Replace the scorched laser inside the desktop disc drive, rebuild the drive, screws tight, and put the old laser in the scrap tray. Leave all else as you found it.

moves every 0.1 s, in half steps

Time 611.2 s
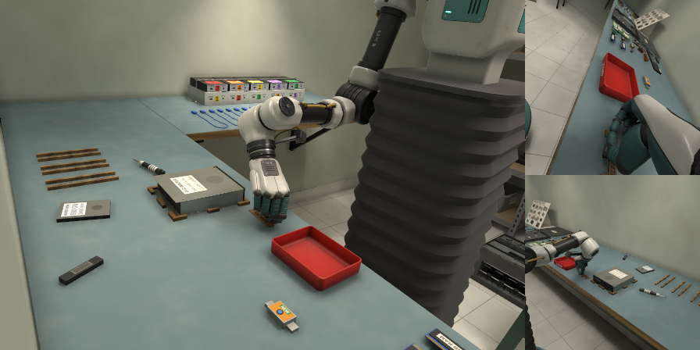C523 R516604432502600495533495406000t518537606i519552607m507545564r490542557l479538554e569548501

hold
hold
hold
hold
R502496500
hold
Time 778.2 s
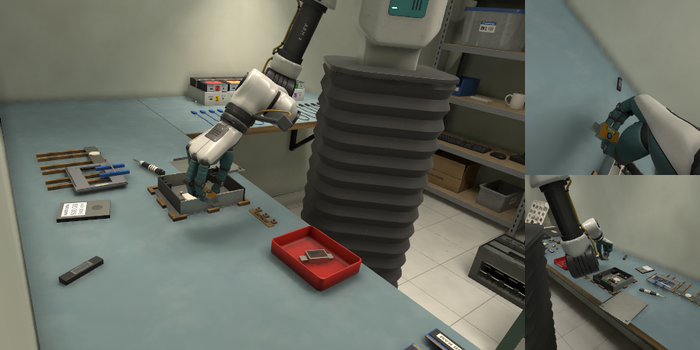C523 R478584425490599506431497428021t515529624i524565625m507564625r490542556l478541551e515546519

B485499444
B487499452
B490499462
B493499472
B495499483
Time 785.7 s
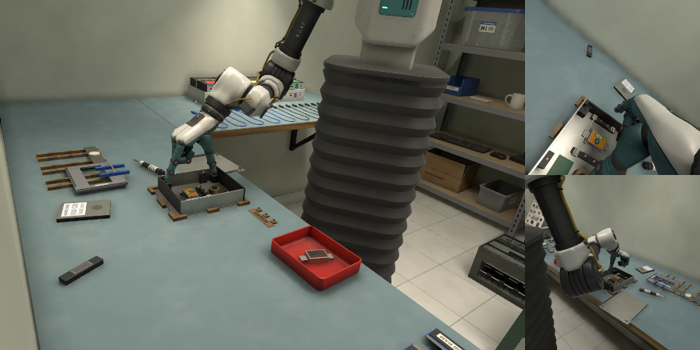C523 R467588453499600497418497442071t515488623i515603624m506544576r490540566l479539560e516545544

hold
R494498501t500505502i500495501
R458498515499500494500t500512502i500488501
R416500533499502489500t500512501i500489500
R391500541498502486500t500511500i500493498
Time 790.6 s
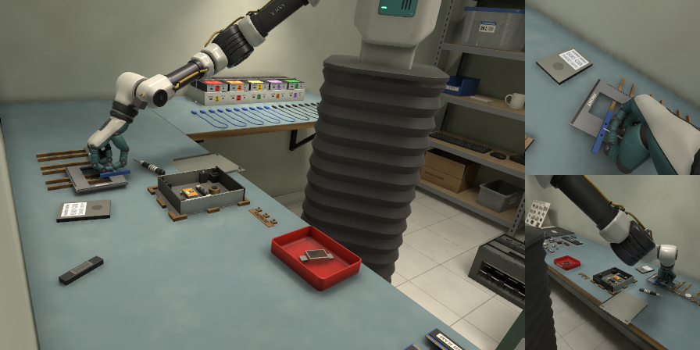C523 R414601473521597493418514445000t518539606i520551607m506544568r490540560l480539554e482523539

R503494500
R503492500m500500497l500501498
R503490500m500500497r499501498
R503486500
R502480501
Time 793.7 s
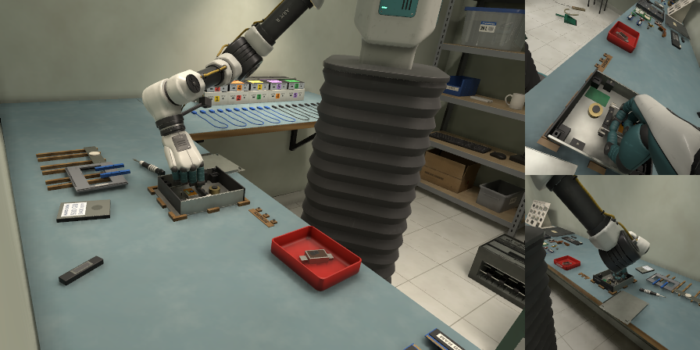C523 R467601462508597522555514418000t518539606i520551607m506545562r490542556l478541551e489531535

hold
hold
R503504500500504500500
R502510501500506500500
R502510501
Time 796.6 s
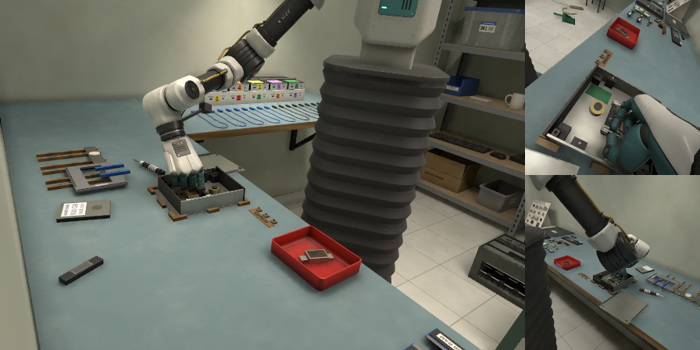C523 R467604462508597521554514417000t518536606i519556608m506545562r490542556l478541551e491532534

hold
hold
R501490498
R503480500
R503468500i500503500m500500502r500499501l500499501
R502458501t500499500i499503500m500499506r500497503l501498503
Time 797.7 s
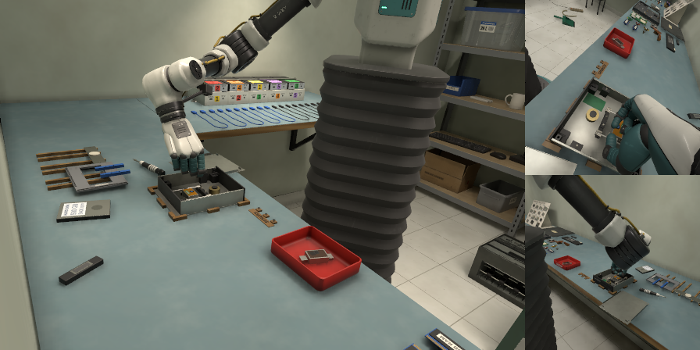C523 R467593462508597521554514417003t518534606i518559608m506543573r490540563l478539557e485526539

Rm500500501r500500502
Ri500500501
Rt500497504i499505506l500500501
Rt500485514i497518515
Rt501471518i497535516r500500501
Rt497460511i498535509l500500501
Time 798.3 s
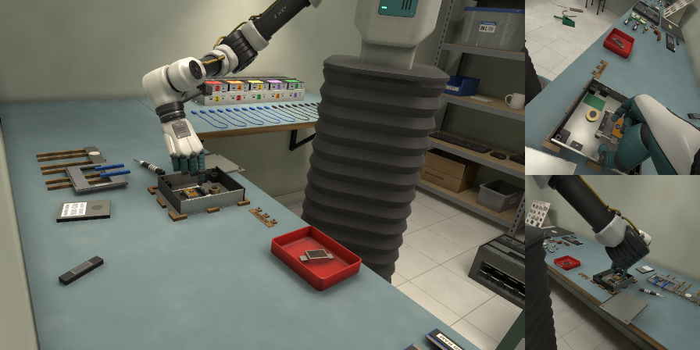C523 R467593462508597521554514417039t518512624i515588626m506543574r490540565l479539559e485526539

Rt498469503i500526500r500501501
Rt497483498
hold
hold
R474482507499520504500t500509501i500495501
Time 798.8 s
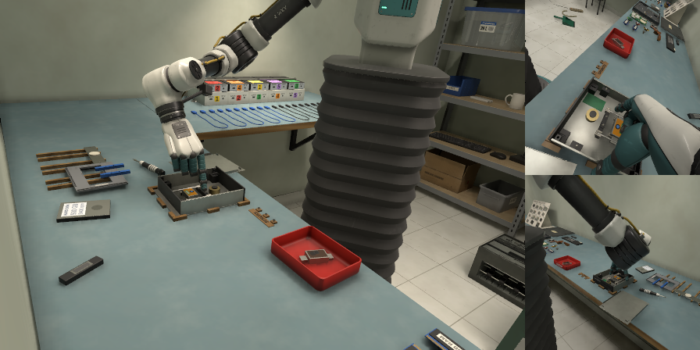C523 R467593462508597521553514416071t515489623i515605624m506543574r490540566l478539560e485526539

R445468518497542508500t500511501i500488501
R421472527494560511500t500507501
R412486530493568509500t500505500i500498499
R408492529493572509500t500502500i500501500
R407494528493572512500t500508500i500495501m500500499r500500499l501500499
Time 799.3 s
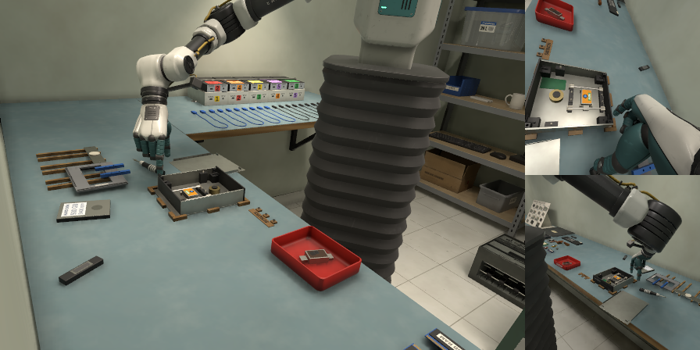C523 R445588469509599511497511401054t515500624i515595625m506543574r490540566l478539560e475509552

R407494528494574513500t499500500i500499500m500500501r499500500l501500500
R408496529494574513500t500504500i500496500m499500500r500500499
R408496529493572512500t500498500i500502500m500500501r500500501
R408496529493572512500i500501500
R407496531494574513500
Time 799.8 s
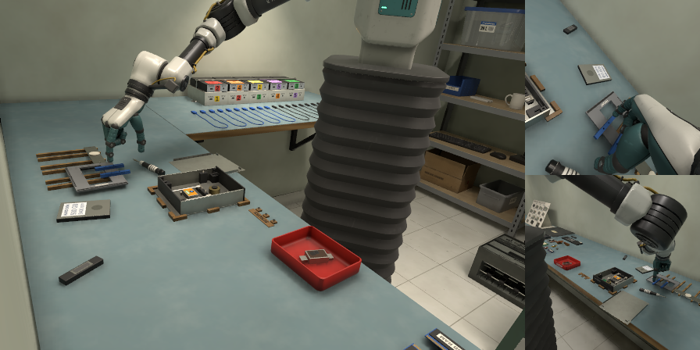C523 R419588476503600501436503423052t515502625i515593626m506543574r490540566l479539560e475506556

R414496529496570512500
R445498518497544508500
R481498505499518504500
hold
hold
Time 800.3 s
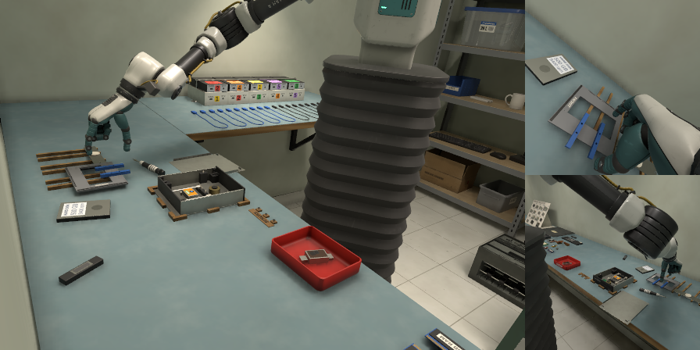C523 R409588479499600498418498443052t515501625i515593626m506543574r490540567l479539560e478512554

R502534501502498501500
R500564500
R504560495500498500500
R504530495
hold
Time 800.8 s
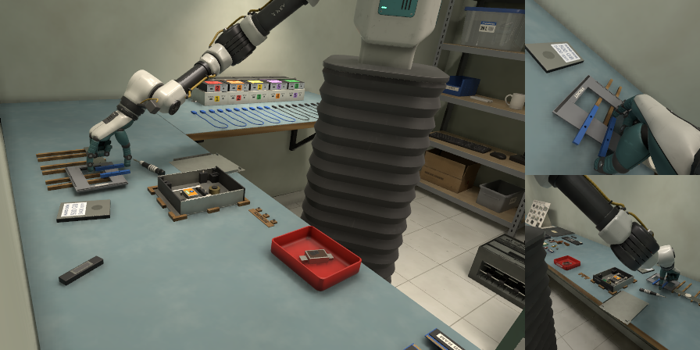C523 R409599479499600499419498441052t515501625i515593626m506543574r490540567l479539560e484522548

hold
hold
hold
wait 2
R502494501
hold
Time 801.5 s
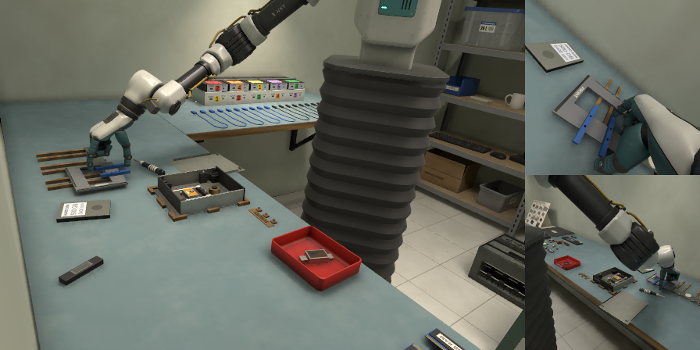C523 R409599479498600499419498441052t515501625i515593626m506543574r490540567l479539560e484522548

R503496500
hold
hold
R501498498
R502498497
hold
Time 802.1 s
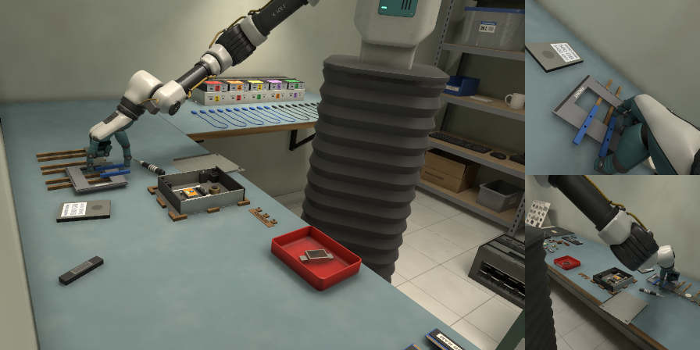C523 R409599479498600499419498442052t515501625i515593626m506543574r490540567l479539560e484522547

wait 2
Rt500504500i500496500
hold
Rt500504500i500496500
Rt500504500i500496500
Rt500502500i500498500r500500499
Rt500507500i500494500m500500498r500500497l500500498
Rt500511500i500489500m500500497l500500497
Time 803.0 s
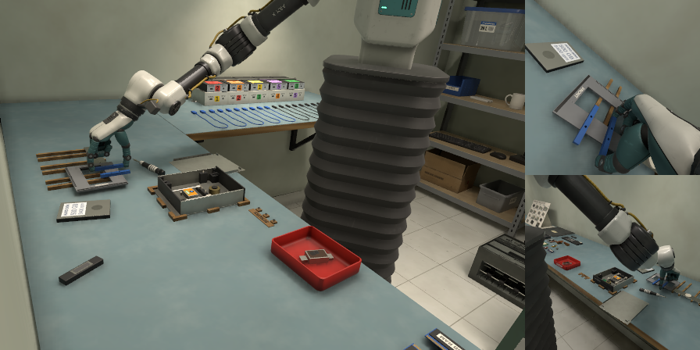C523 R409599479498600499419498442046t515505624i515589625m506543573r490540565l479539558e484523547

Rm500500497r500500497
R501496498t501513500i501488500m500500497r500500497l501500497
Rm500500497r500500497
Ri501488500m500500497r500500497l501501498
Rm500500497r500500497l500500498
hold
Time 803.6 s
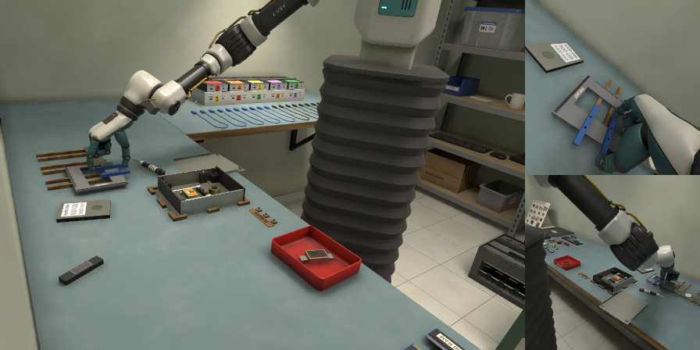C523 R409599479498600499419498442045t515506625i515588625m506543567r490540559l479540554e484523547

R503494500m500500497r500501497l500500498
R503488500
R503476500m500500497l500501499
R503464500
R503454500m500501498r499501499l500501499
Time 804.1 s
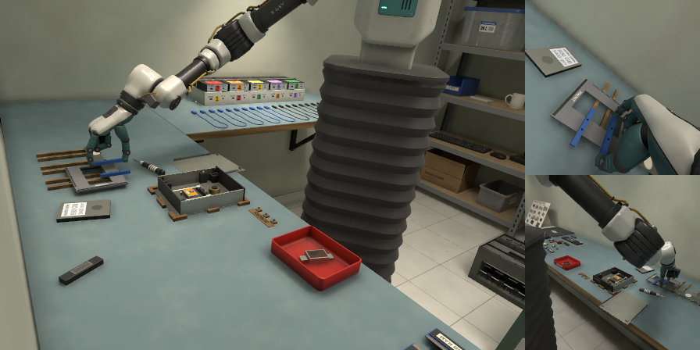C523 R409594479498600499419498442045t515506625i515588625m506544564r490541557l479540552e482520550

R503446500
R503456500
R503478500m500501500r500502499l500501499
hold
hold
hold
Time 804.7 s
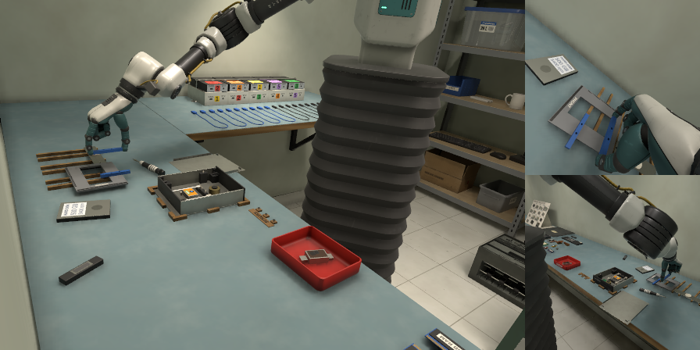C523 R409588479498600499419498442046t515506625i515588625m506545563r490543556l478542550e478512554

R535496479500470500500
R569498458500440500500
R584498449500428500500
R584498449501428498500
R585498447501426498500
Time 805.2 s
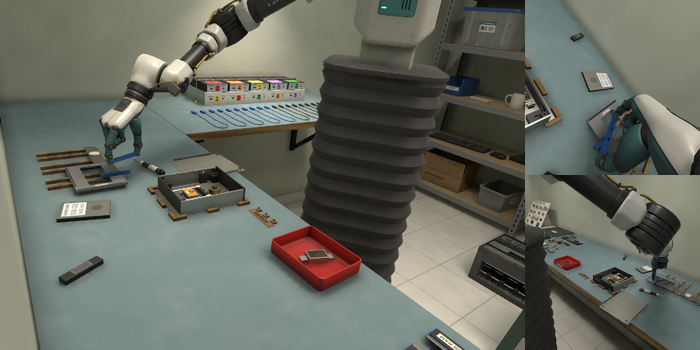C523 R424588470499600499454499411046t515506625i515588625m506545563r490543556l478542550e477510554

R584498449500426497500
R584500449500426497500
R585498447500426497500
R586498446498426499500
R582500447498428499500
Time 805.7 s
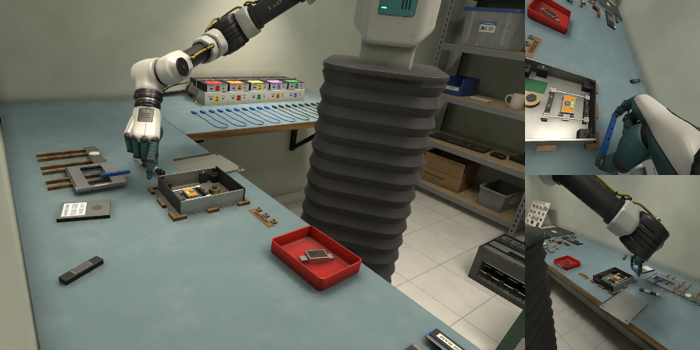C523 R445589456500600499518499402046t515506625i515588625m506545563r490543556l478542550e479517545

R576512453500434497500
R564520461501444498500
R539514477501466498500
R516504490
hold
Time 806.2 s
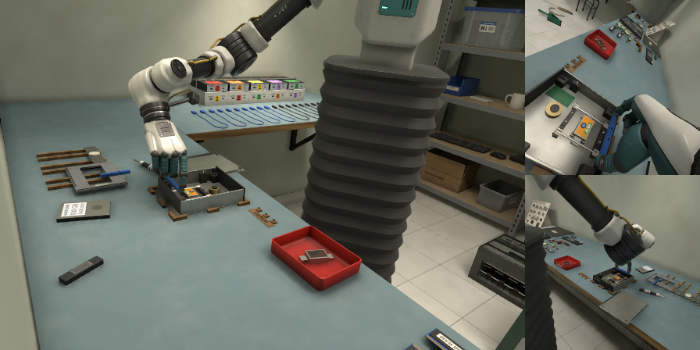C523 R458592448502600500555498417046t515506625i515588625m506545563r490543556l478542550e485527531

hold
R502508501
R502522501
R503522500
R501516498
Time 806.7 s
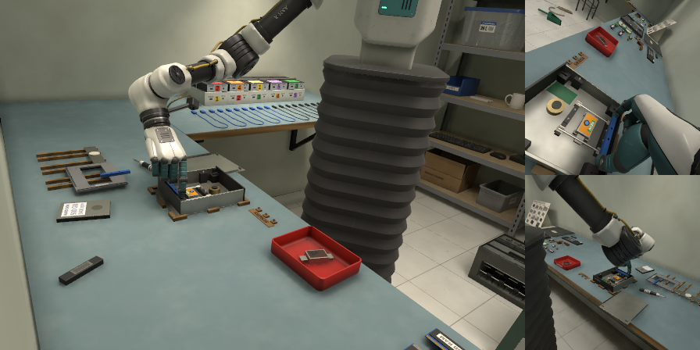C523 R458596448502600499555498416046t515506625i515588625m506545563r490543556l478542550e487529529

hold
hold
hold
R504498501t500512500
hold
R503502500
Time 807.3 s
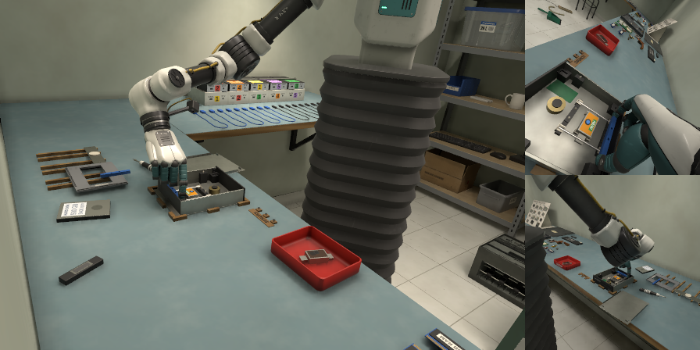C523 R458597448502600499555498416046t515506625i515588625m506545563r490543556l478542550e487529529

R503502500
hold
hold
hold
R502500501
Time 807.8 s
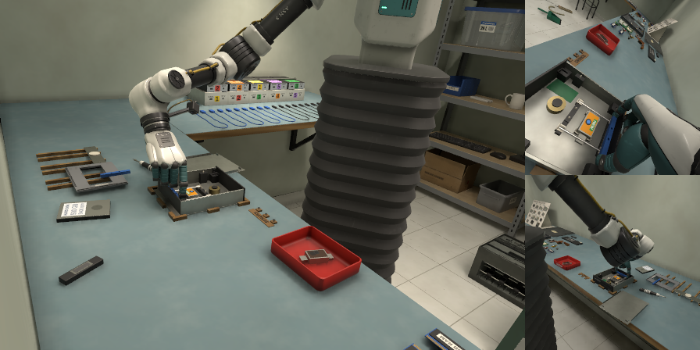C523 R458598448502600499555498416046t515506625i515588625m506545563r490543556l478542550e487530528

R500502500
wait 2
R502498501
hold
Rt500516499i501483499r500500501l500500501
Rt501529496i502471496m500499501r500499501
Rt502541492i504459492
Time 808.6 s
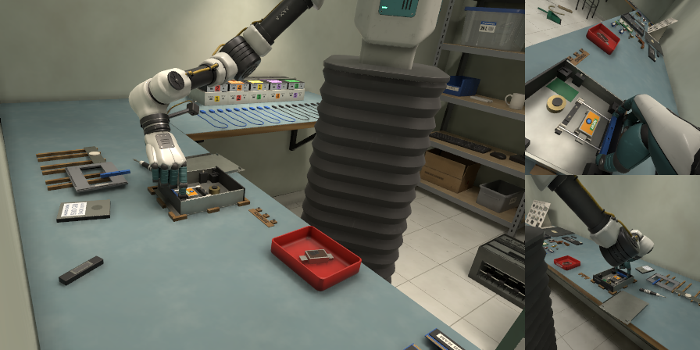C523 R458599448502600500555498416045t515507625i515588625m506545563r490543557l478542551e488530528

R502498501501500498500i504459491
Rt503542491i504458491m500501499r500501499
hold
R503498500
hold
R503500500
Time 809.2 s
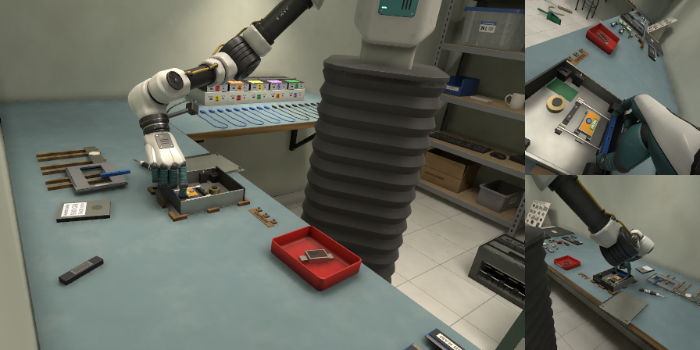C523 R458599448503600500554498416044t515508625i517588626m506545563r490543556l478542551e488530528

R503504500
R503506500
R503508500
R503510500
R503512500
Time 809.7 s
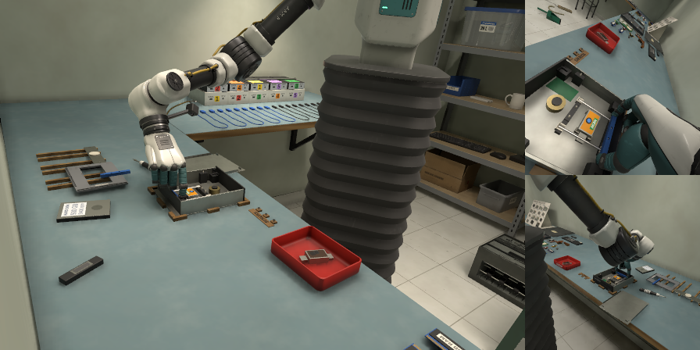C523 R458599448503600500554499416044t515508625i517587626m506545563r490543556l478542551e488530527

Rt504541490
hold
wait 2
R503504502
R504498501
R504498501
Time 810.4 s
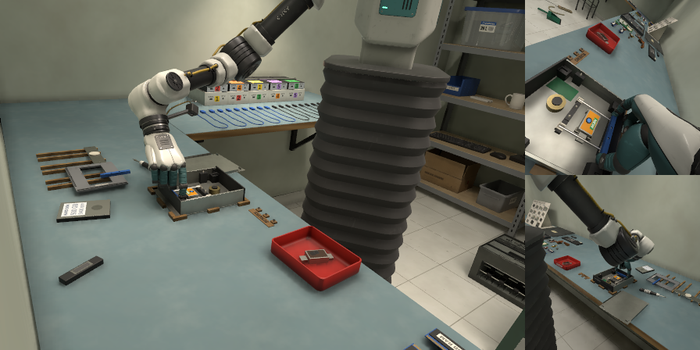C523 R458599448503600500555498416044t515508624i517588626m506545563r490543556l478542551e488530527

hold
hold
Rt502521498i499478498
Rt501500500i500499500
Rt500498500i500502500
Rt500496500i501504500
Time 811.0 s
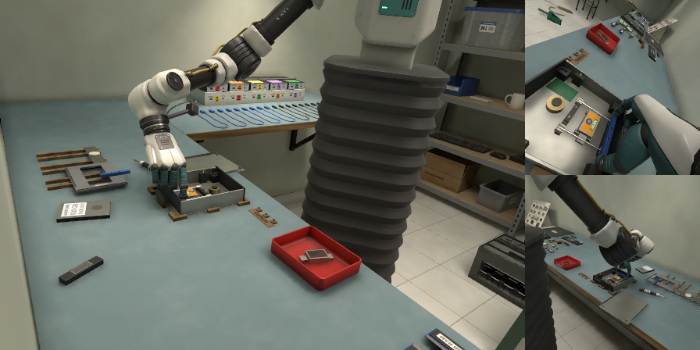C523 R458599448503600500555499416047t515506624i517589625m506545563r490543556l478542551e488530527

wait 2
Ri501504500
Rt501496499
Rt501495499i501504500
Ri501505500
Rt500494499
R505498504t500497500i498501499m500498512r500497510l501497508
R508498506t500504500i498499499m500498511
R511496509t501509501i499494500m500499506r500498505l501499504
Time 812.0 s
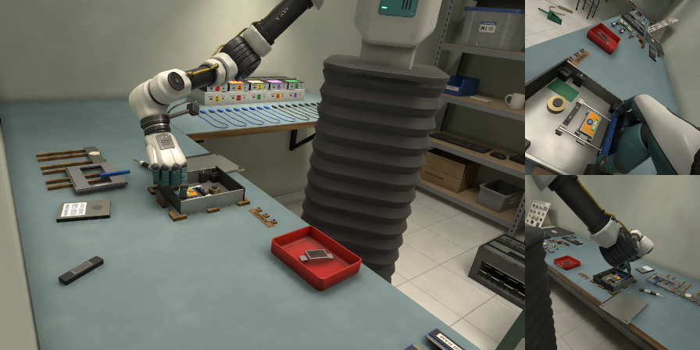C523 R459599448503600500555499416045t513507624i515590625m506543573r490540565l479539558e488530528

R514494508t502512500i500491500m500500497r500500497l501501498
R517494508t504505501i500496501m500500497r500500497
R518494509500500500500t505500500i500501500m500500497r500500497l500500498
R517494508r500501499
R512494507t510505500i500496500m500501500r500501500
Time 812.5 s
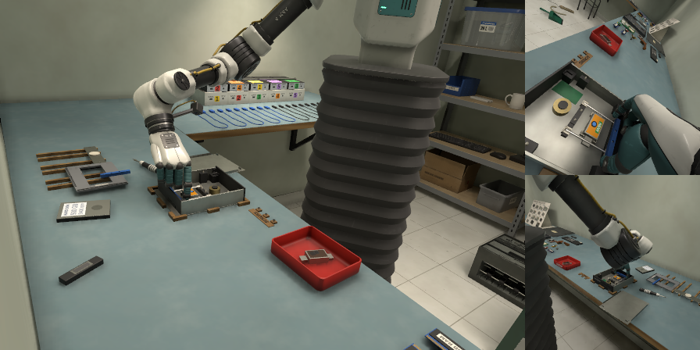C523 R460599449502600500555499417045t508507624i515590626m507543569r490541561l479540555e488530531

Rt508509500i501492500m500501499r500501499l500501499
Rt504497501i500499500m500500506r500500502l500500502
Rt500494500
hold
Rr500500502l500500502
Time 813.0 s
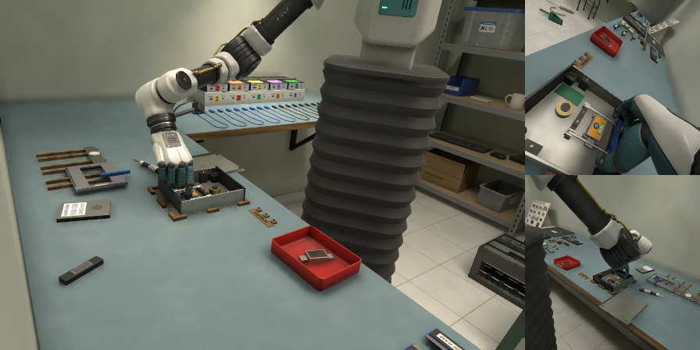C523 R461599450502600500555499416044t515507624i515588626m506543574r490541563l478540557e488530532

R501492498t500493500i500505500
R503482500t499492500r500500502l500500502
R502474501t499492500
R502466501t499492499r500499501l501500501
R502462501r500499501
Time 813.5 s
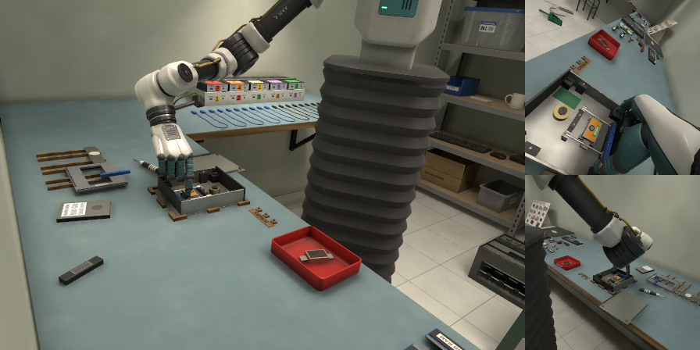C523 R461593450502600500555499416056t515498624i515593626m506543574r490540565l479539559e486528534

R503458500t500501500
R501466498
R503480500t500503501
Rt500502500
hold
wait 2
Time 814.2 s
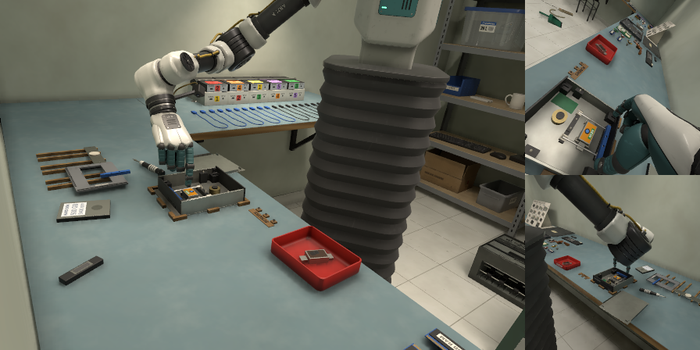C523 R461588450502600500555499416053t515501624i515593626m506543574r491540566l479539560e483525537

hold
R501498498
hold
R503498500
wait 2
R473496512500528500500
R445496525500558500500
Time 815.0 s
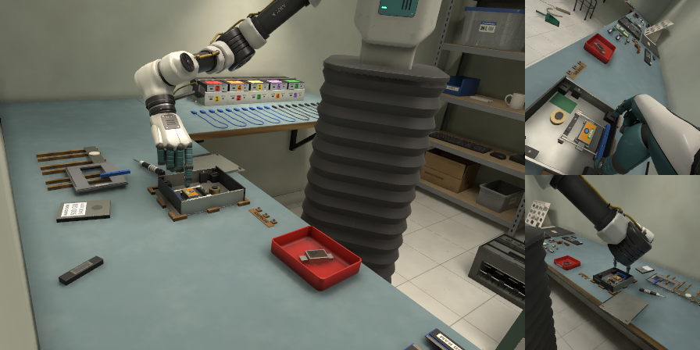C523 R459588451503600500549499413053t515501624i515593626m506543575r491540566l479539560e483524538

R430496534499570502500
R430496534499572502500
R432496531500570503500
R434496529500570503500
R434496529500572503500
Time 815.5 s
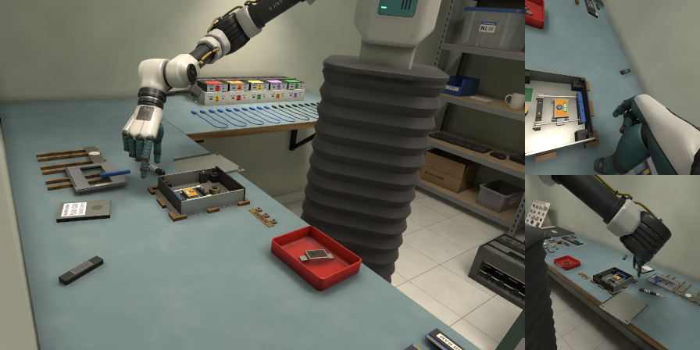C523 R440588459501600499486499401053t515501624i515593626m506543575r491540566l479539560e479515551

R434496529500572503500
R432496531500572503500
R431498532500572503500
R431498532500572503500
R435496530500568503500
